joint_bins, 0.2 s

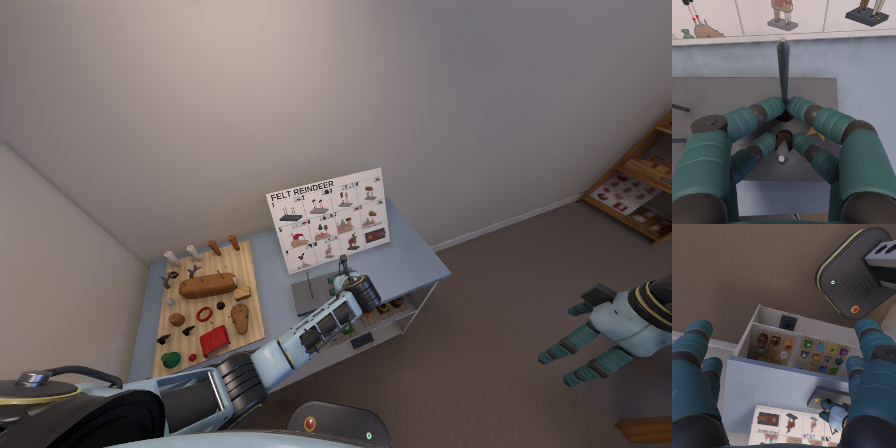R joints 123 108 -117 135 -93 100 75, 302 -381 305, 0 1 -100, -71 71 1, 112, tips 19 -66 131, 19 66 131, -19 66 131, -19 -66 131. L joints 13 -5 -43 77 -31 -79 164, 494 46 56, 54 29 -79, 45 -89 -2, 1, tips 19 10 128, 19 -7 128, -19 -14 129, -19 14 130. Torso joints 788. Base. Camera 130 9 727, 67 10 -73, 14 -99 0

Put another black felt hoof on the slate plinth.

128 128 128 128 128 128 128 255 128 128 128 128 128 128 128 128 128 128 128 128 128 128 128 127 128 129 128 0 128 128 128 128 128 128 128 128 128 128 128 128 128 128 128 128
